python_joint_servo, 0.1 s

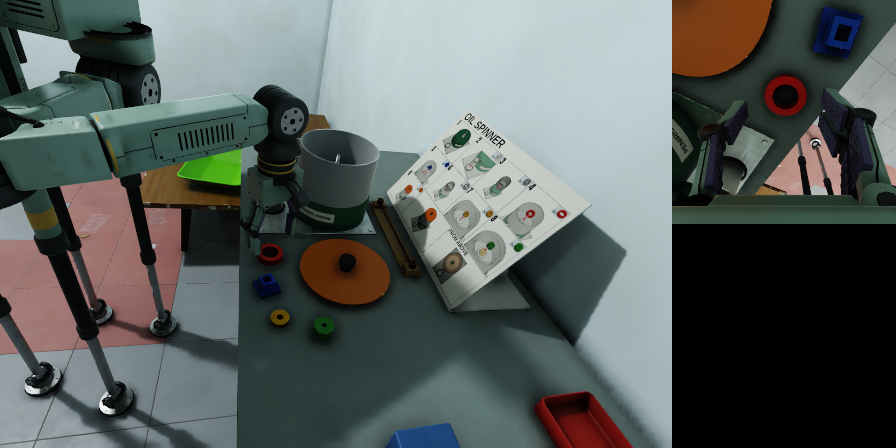R joints 85 94 -81 131 -82 94 87, 566 -121 57, 1 0 -100, -65 -76 -1, 76. Torso joints 581. Base. Camera 679 -647 505, 1 80 -59, 98 12 17
arm.servo_j([1.491, 1.642, -1.411, 2.285, -1.423, 1.637, 1.517])
arm.gripper.move(0.076)
torso.move(0.581)
base.move(0.000, 0.000, 0.000)

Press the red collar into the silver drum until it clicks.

arm.servo_j([1.487, 1.636, -1.426, 2.277, -1.422, 1.638, 1.502])
